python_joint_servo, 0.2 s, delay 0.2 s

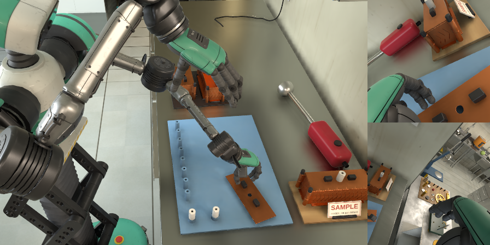R joints 123 34 -73 83 -96 103 -132, 480 -131 578, 0 0 -100, 100 0 0, 96, tips 15 -12 123, 21 106 124, 4 106 125, -13 107 122, -28 104 102. L joints 68 14 -83 61 33 -77 88, 617 90 59, -1 0 -100, -83 -55 1, 39, tips 15 -20 125, 24 -73 125, 6 -74 125, -10 -40 66, -21 -39 59. Torso joints 385. Base. Camera 533 -667 990, -12 72 -68, 98 18 1
right.servo_j([2.144, 0.598, -1.278, 1.450, -1.674, 1.803, -2.311])
right.gripper.move(0.096)
right.move_thumb(0.015, -0.012, 0.123)
right.move_index(0.021, 0.106, 0.124)
right.move_middle(0.004, 0.106, 0.125)
right.move_ring(-0.013, 0.107, 0.122)
right.move_little(-0.028, 0.104, 0.102)
left.servo_j([1.190, 0.243, -1.451, 1.062, 0.574, -1.343, 1.540])
left.gripper.move(0.039)
left.move_thumb(0.015, -0.020, 0.125)
left.move_index(0.024, -0.073, 0.125)
left.move_middle(0.006, -0.074, 0.125)
left.move_ring(-0.010, -0.040, 0.066)
left.move_little(-0.021, -0.039, 0.059)
torso.move(0.385)
base.move(0.000, 0.000, 0.000)

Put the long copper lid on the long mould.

left.servo_j([1.162, 0.233, -1.458, 1.035, 0.549, -1.303, 1.559])
left.gripper.move(0.026)
left.move_thumb(0.015, -0.027, 0.125)
left.move_index(0.024, -0.067, 0.125)
left.move_middle(0.006, -0.067, 0.125)
